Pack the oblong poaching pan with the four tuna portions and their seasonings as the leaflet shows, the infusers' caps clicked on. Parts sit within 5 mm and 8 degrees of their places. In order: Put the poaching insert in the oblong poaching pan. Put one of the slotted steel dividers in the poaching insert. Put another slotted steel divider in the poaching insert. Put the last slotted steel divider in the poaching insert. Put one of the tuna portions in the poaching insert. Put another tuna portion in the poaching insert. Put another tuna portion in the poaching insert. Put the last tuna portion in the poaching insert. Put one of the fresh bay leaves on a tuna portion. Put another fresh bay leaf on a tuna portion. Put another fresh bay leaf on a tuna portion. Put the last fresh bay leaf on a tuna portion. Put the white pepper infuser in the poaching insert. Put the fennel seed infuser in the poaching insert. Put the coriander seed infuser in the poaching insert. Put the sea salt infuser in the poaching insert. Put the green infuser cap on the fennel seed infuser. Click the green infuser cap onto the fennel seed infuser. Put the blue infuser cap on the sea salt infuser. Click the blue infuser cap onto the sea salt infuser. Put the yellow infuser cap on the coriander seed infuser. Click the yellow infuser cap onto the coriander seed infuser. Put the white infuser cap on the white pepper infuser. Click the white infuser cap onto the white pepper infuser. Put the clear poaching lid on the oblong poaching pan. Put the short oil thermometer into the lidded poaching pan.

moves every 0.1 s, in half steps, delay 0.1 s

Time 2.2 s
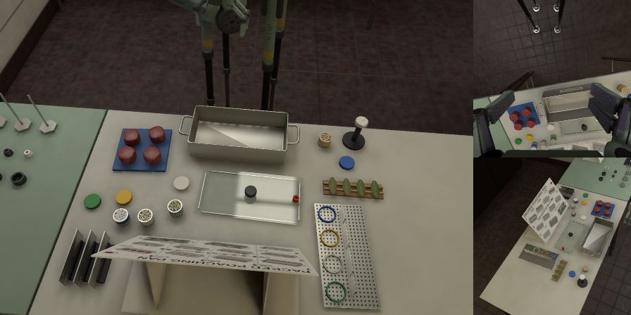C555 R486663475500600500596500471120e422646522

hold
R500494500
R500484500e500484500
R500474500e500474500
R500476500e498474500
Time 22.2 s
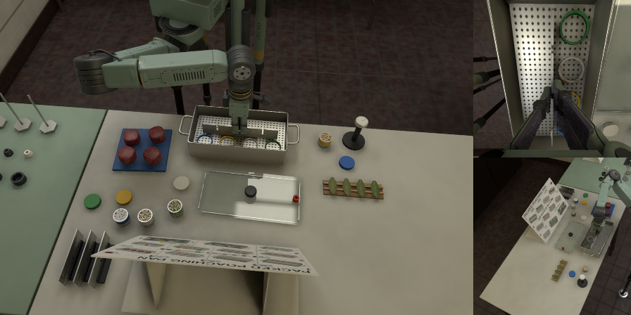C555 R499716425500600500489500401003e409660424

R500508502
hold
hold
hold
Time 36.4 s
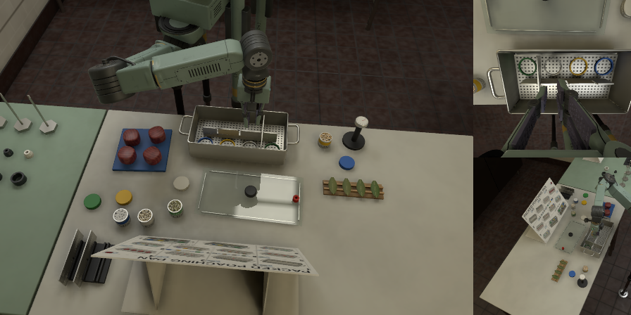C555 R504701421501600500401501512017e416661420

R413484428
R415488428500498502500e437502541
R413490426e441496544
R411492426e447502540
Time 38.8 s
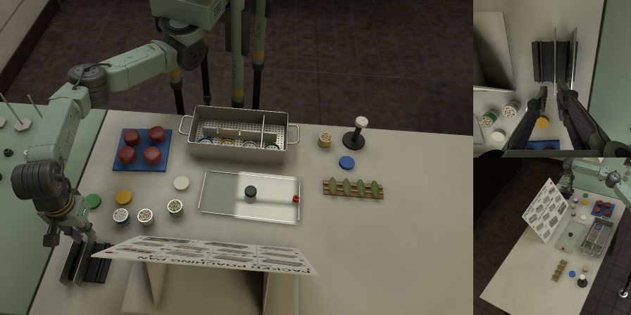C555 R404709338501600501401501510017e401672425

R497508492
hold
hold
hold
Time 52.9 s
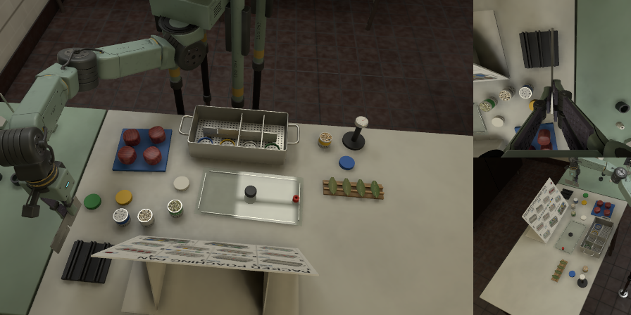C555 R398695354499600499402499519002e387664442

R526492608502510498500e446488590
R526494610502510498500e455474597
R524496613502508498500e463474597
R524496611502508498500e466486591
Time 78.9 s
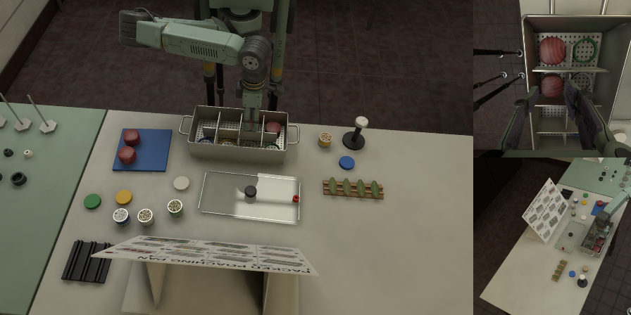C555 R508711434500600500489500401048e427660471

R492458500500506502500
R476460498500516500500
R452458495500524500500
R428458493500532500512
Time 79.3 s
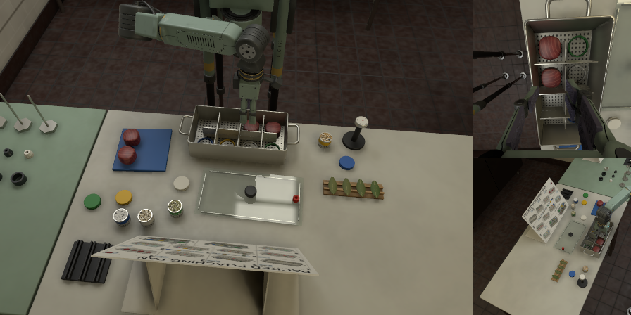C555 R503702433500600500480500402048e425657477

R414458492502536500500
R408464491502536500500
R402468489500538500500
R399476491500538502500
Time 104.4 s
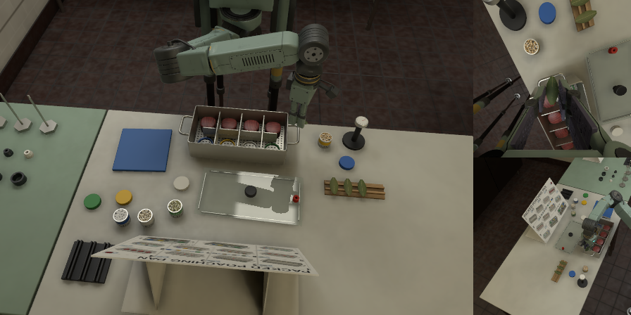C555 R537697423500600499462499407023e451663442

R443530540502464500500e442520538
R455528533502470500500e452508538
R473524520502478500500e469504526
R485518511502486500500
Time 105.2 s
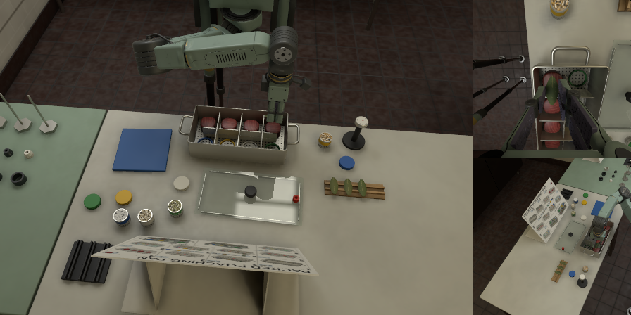C555 R525705432500600500489500401023e440667450

hold
R500518500500498500500
R500534500500496500500
R500546500
R502544500
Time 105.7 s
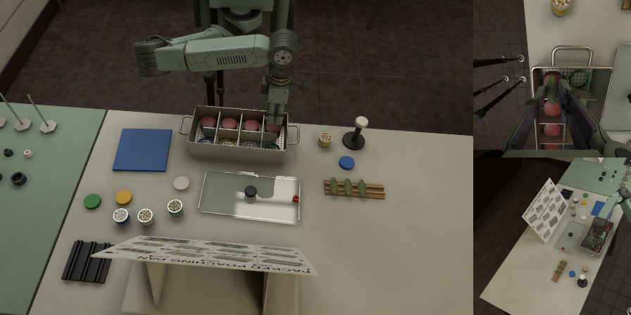C555 R525709432500600500491500400023e439670449

R500534500
R500522500
hold
hold
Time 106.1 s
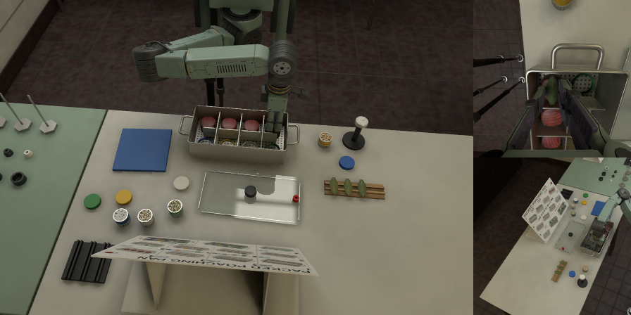C555 R526716432500600500491500400023e438672449

hold
R500500500500500500507
hold
hold
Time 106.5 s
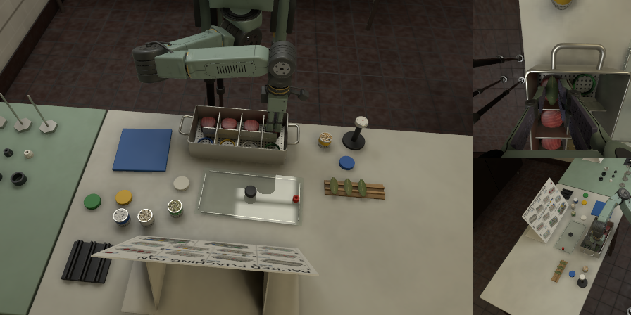C555 R526716432500600500491500400027e438672449

hold
R500490500
R500470500
R500454500500502500500
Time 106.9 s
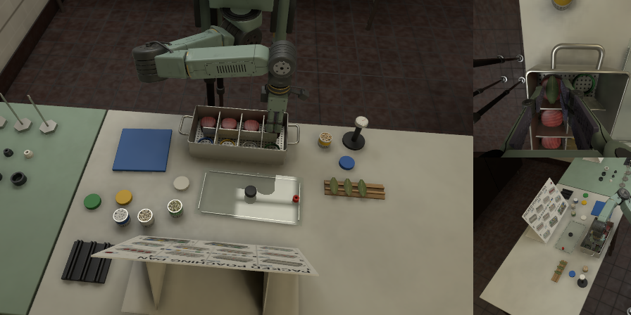C555 R526713432500600500491500400030e439671449

R502450499500506500500
R512452491500514500500
R528456478500526502500
R541460466500534500503
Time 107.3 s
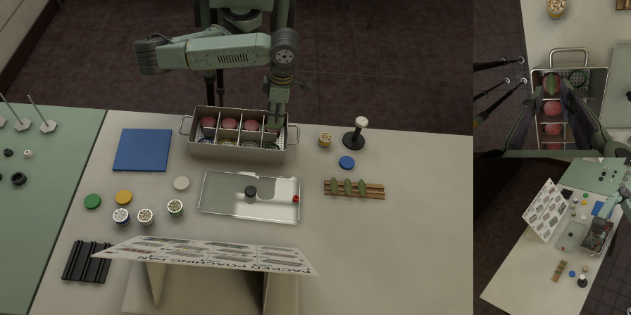C555 R528703430500600500481500402030e442664449

R550464460500538500500
R554468455500538500500
R556472452500538500500
R559480450498540500500e560480471
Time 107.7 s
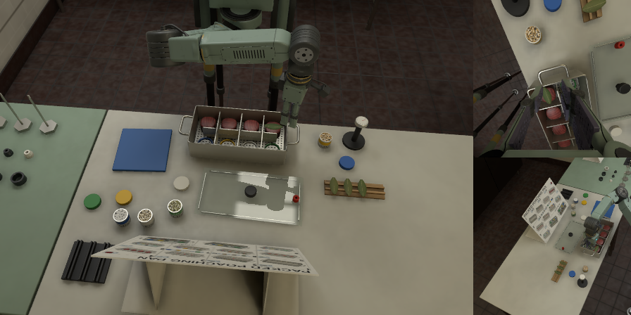C555 R537697422500600501458500409033e451656446

R559486450498540500500e563504459
R560494452498538500500e564504464
R561500451498538500500
R561504449498540500500e566498472
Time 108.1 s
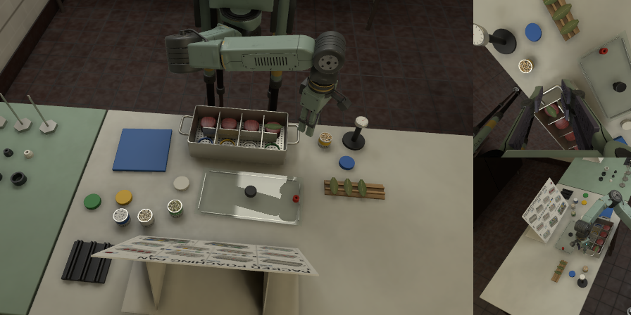C555 R551695411500600501432500426033e468654437

R559508448498540500500e565518466
R559516450500538500500e563522467
R561522451499538498500
R558524454498538500500
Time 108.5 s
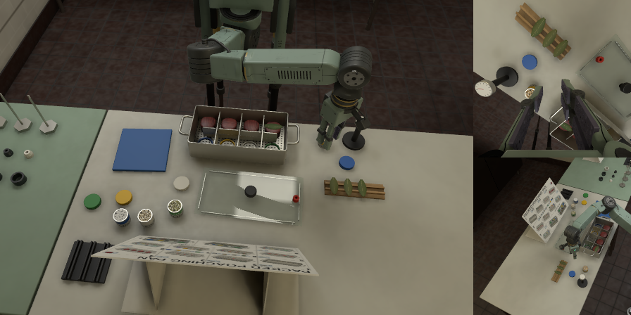C555 R563697400500600501415500448033e481657431

R556530454498540500500
R556534454498540500500
R551540457498538500500
R551544458498538500500
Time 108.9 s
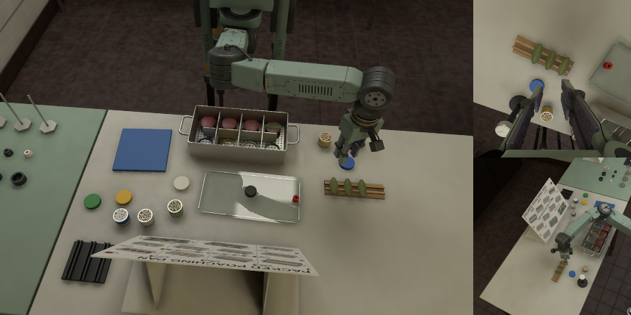C555 R575704391499600501403500474033e494659428

R549548458498538500500
R546546461499536498500
R538544468499534498500
R526538477498526500500
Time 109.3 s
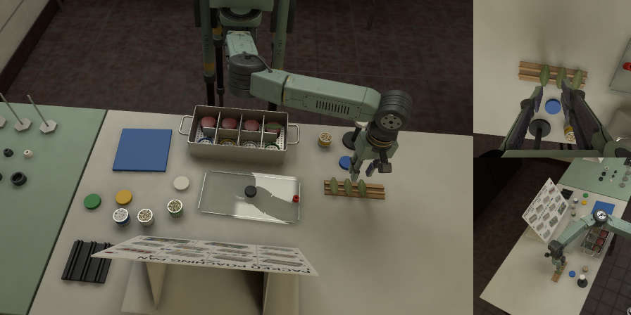C555 R584713383500600501400500500033e505664426

R515528487498518500500
R507516496498510500500
hold
hold
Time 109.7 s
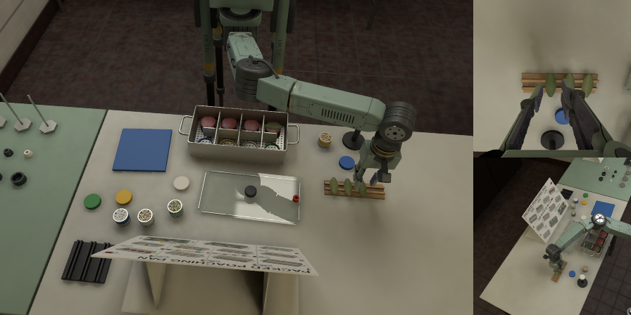C555 R586717382500600500400500509033e508666425

hold
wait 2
R504512499
R506524499
R506530499502502500500
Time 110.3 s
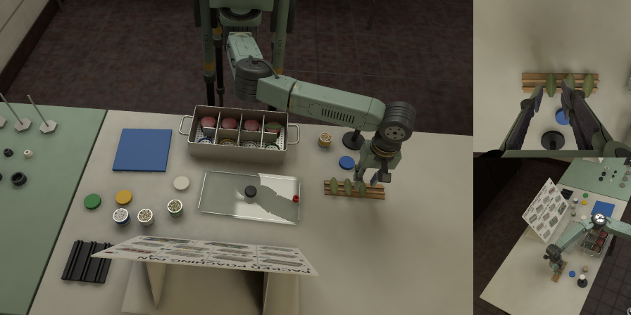C555 R587719382500600500400500509033e508667425

R502528499
R500520500
R500514500
hold
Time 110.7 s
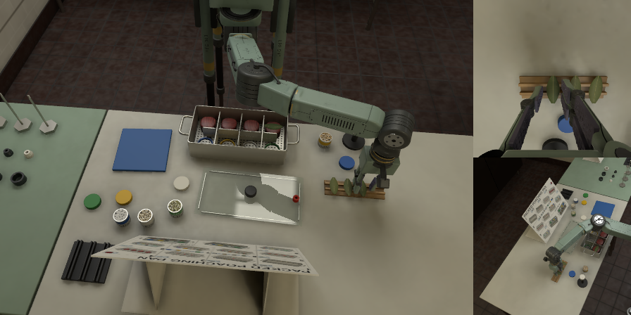C555 R587723382500600500400500510033e508669425

hold
R500502500500500500488
hold
hold
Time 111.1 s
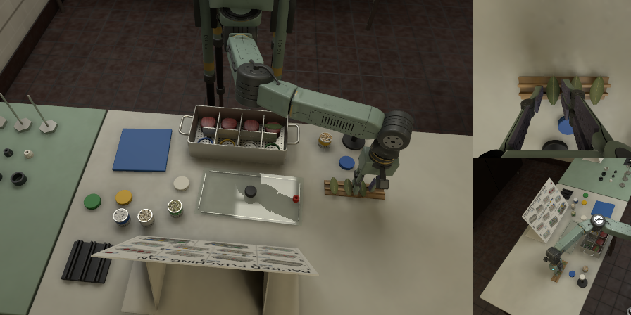C555 R587724382500600500400500510028e508669424

hold
hold
hold
R500484502500498500500
R495468503500494500500
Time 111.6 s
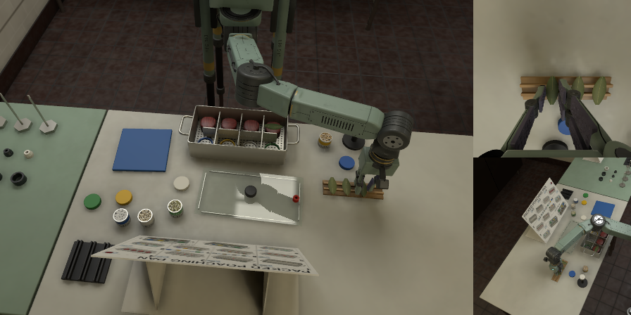C555 R587724382500600500400500509023e508668425

R481452512500482500500
R464448524500472500500
R447444535500464500500
R439446541500462500500
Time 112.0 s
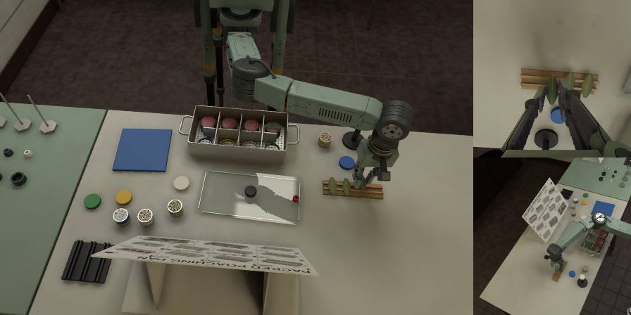C555 R582715385500600500400500495023e500663426

R432448544500460500500
R430452545502460500500
R427456547502458500500
R427460547502460500500
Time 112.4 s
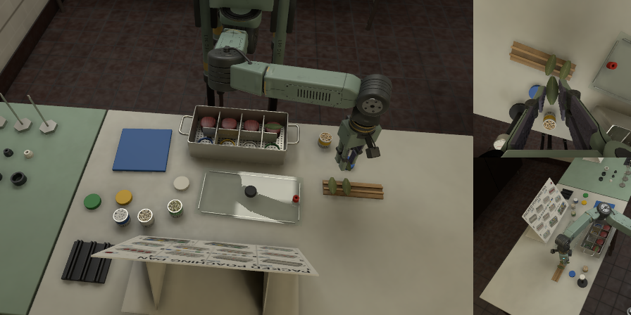C555 R569704394500600500405500468023e485658430

R425466550502460500500
R422470552501460502500
R423478550501460502500
R420482551502458500500
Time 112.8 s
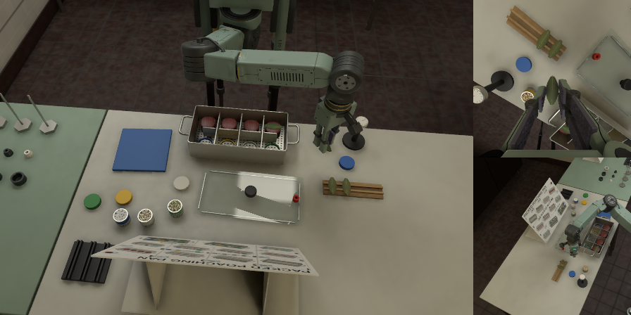C555 R553697404500600499418500442023e468656435

R420486551502460500500e424522527
R422490552502460500500
R420498553501460502500
R420504553501460502500
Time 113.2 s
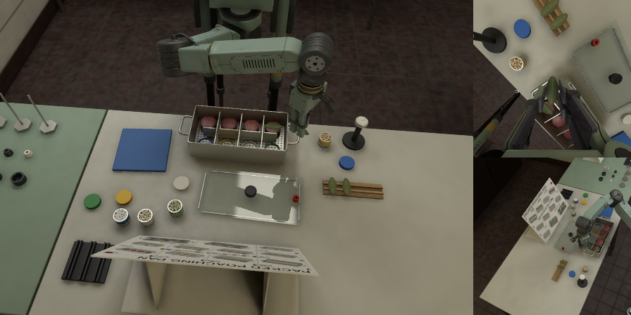C555 R537695415501600499438500421023e453661442

R420510551502460500500e426512553
R423516550502460500500e426508561
R425524548502460500500e428502571
R427530549502460500500e433518567
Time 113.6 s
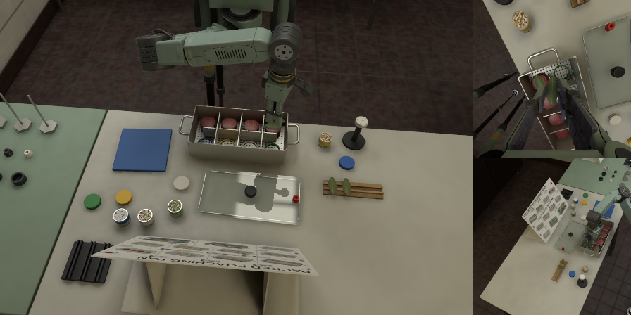C555 R521697425500600499463499407023e437663454

R437530541502466500500e443520561
R452526532502472500500e460512550
R471522520501480502500e473504535
R485518511502486500500
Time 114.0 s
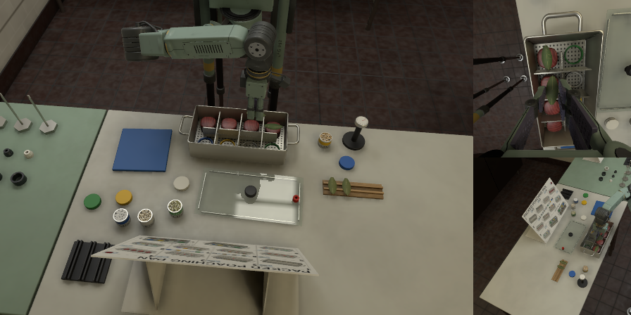C555 R509703433500600500485500401023e428666465

R493512503
hold
R500500500
hold
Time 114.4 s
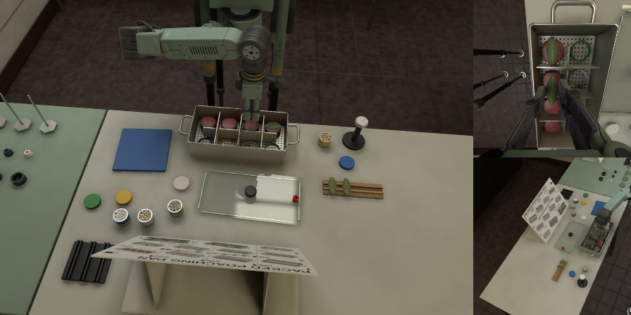C555 R508705434500600500489500401023e427668465

hold
hold
R500516500500498500500
R502534500500496500500
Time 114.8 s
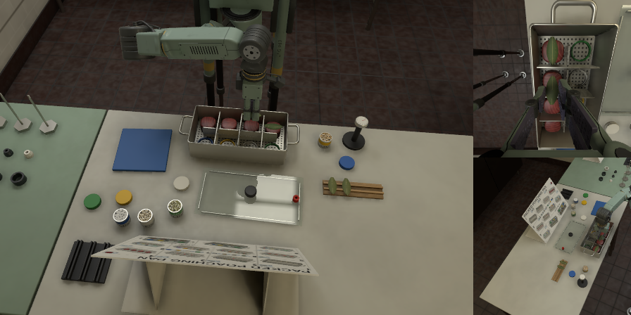C555 R508706434500600500490500401023e427668465

R502546500
R500544500
R500534500
R500520500
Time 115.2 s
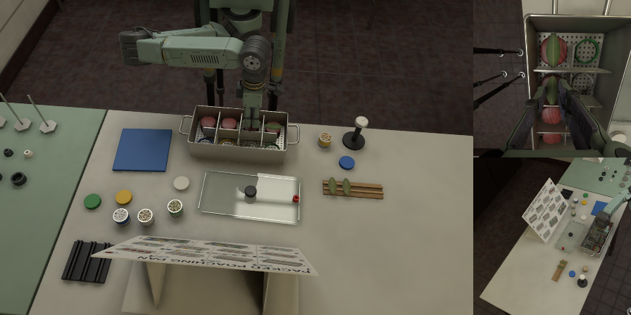C555 R508715434500600500491500400023e426672465

R500508500
hold
hold
hold
R500500500500500500507
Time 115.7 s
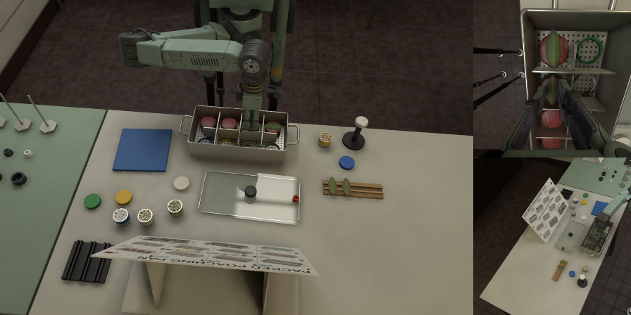C555 R508716434500600500491500400023e425673465

hold
hold
hold
R500490500
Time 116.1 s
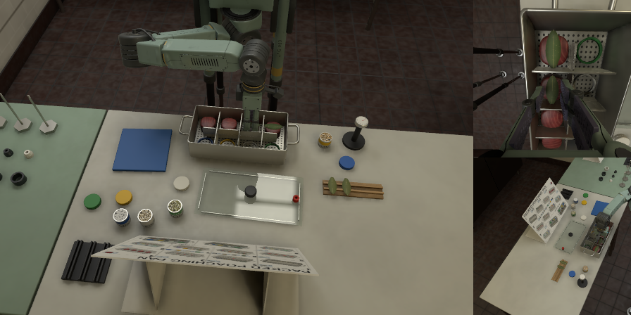C555 R508716434500600500491500400030e425673465

R500470500
R502454500
R502450499500504502500
R512454491500514502500
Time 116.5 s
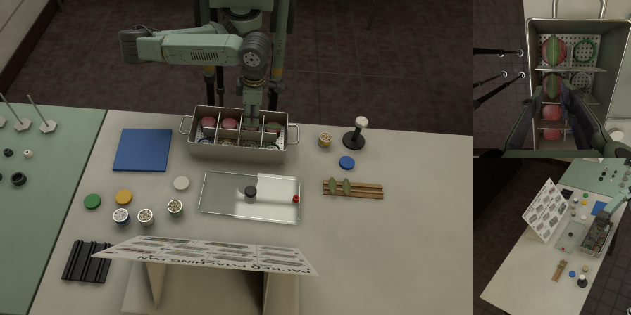C555 R509708434500600500490500400030e427669465

R530456476500526500500
R547460466500534500503
R557464458500538500500
R560468454500540500500
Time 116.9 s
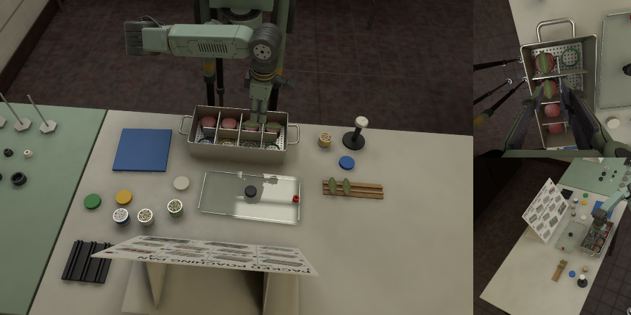C555 R517700428499600500469500405033e435658460

R563472451498540500500e560472452
R565480451498538500500e560490446
R567488450499540498500e562494447
R568492448500540500500e564502445
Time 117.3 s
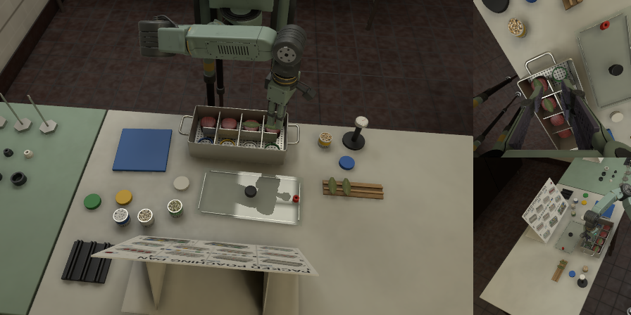C555 R530695418500600500443500418033e448654449

R565498449500540500500e565504449
R568506448498540500500e565498458
R568510448498540500500e565506458
R565514451498538500500e566518456
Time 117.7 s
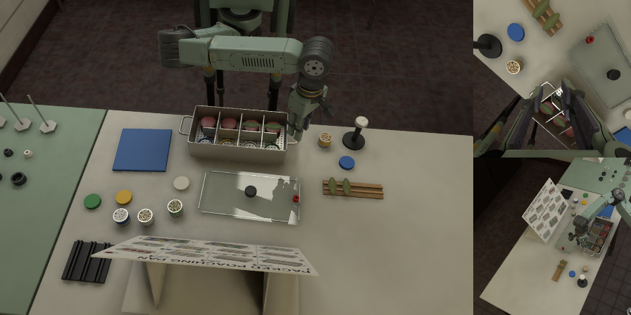C555 R544695407500600501422500437033e462654440

R565520449498540500500e566516462
R565526449498540500500
R565528451498540500500
R560534454498538500500
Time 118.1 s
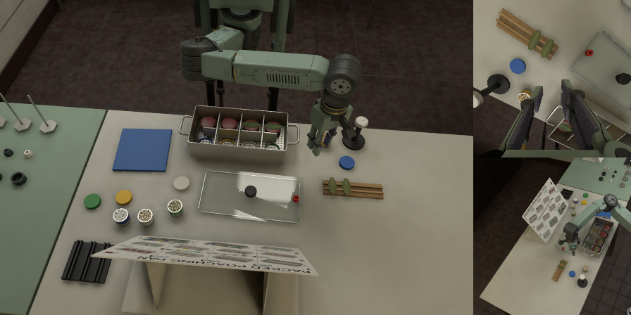C555 R557700397499600501408500461033e476656433

R560540454499540498500
R558544456499538498500
R558548456498540500500
R550548460498538500500
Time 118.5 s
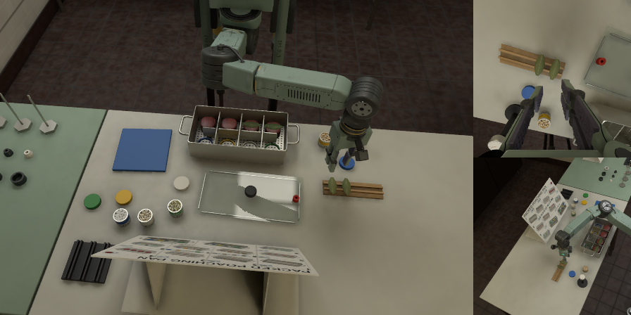C555 R569709388500600501401500488033e490660428

R540546468498534500500
R530538476498526500500
R518528486498518500500
R508516494
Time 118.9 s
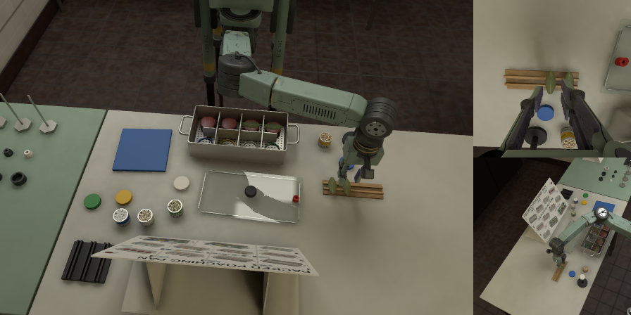C555 R576716383499600500400499508033e497663426

hold
R500502500500500500500
R500500500
hold
hold
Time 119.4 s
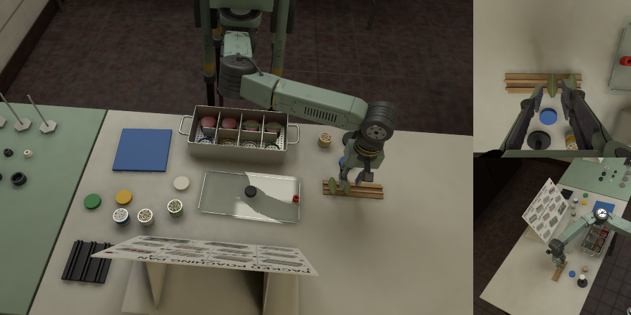C555 R576717382500600500400500509033e497664426

R500512502
R501524502500502500500
R502530500
R502526500
R500520500
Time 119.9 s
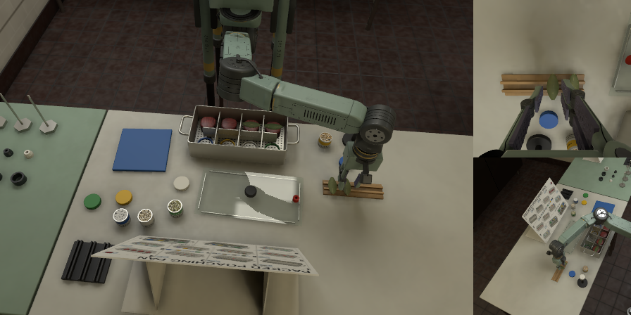C555 R576722383500600500400500510033e497666425

R498516500
hold
hold
R502500500500500500488
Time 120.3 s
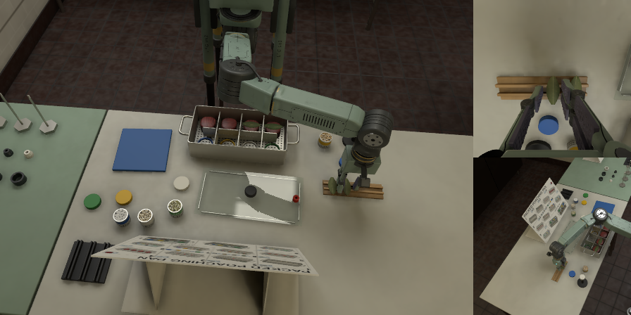C555 R576724383500600500400500510033e497667425

hold
hold
hold
hold
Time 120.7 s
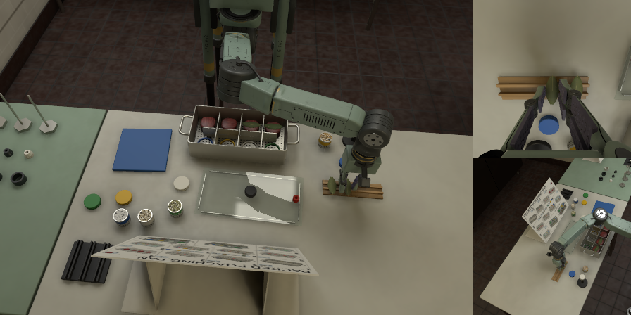C555 R576724383500600500400500510023e497667425

hold
R498486500
R495470503500496500500
R483458510500486500500
R468454521500476500500
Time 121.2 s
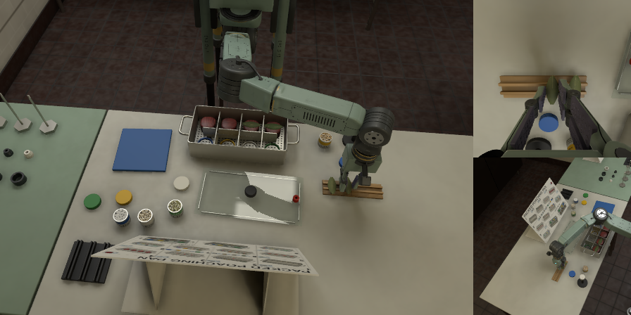C555 R576720383500600500400500508023e496664426

R450450527500468500500
R440448537500464500500
R433450542500462500500
R430452543502462500500
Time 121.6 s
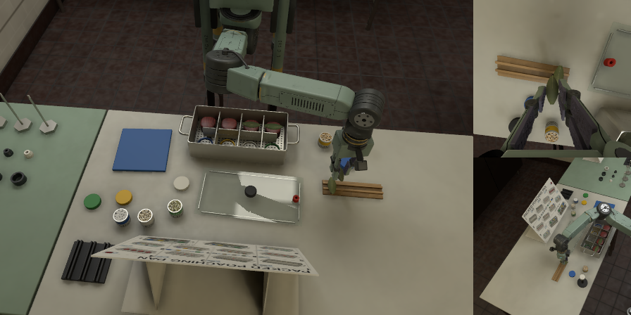C555 R566710390500600499401500485023e483659430

R428458543502462500500
R428460545502462500500
R426466546502462500500
R424470546502462500500
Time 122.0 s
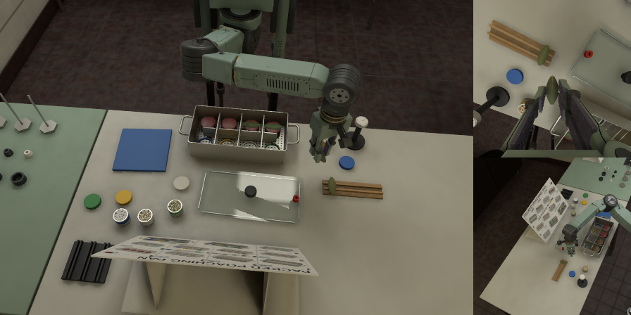C555 R551701399500600499409500459023e468656436

R422476545502462500500
R421478547502462500500e429514533
R423484548501464502500e431520533
R421488549501464502500
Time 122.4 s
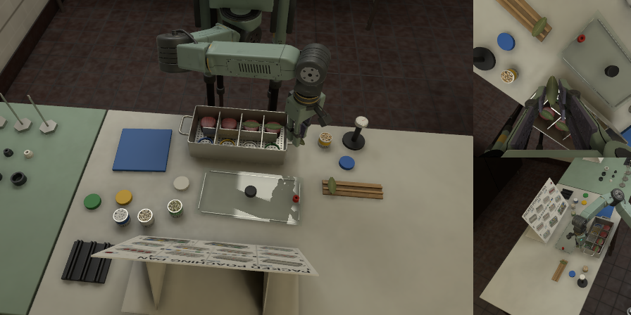C555 R535696408501600499423500437023e452658443

R421492549502462500500
R419496549502462500500
R419502549502462500500e432510562
R421508547502464500500e434504571
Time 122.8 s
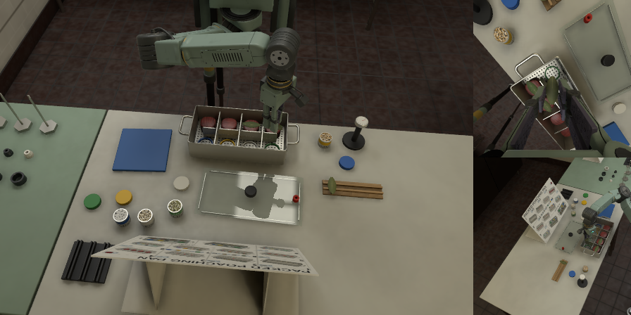C555 R519695418500600499442500419023e438663454

R421514549501462502500e436500582
R423518548502462500500e441516577
R426524544502464500500e444516581
R433526542502466500500e451508585
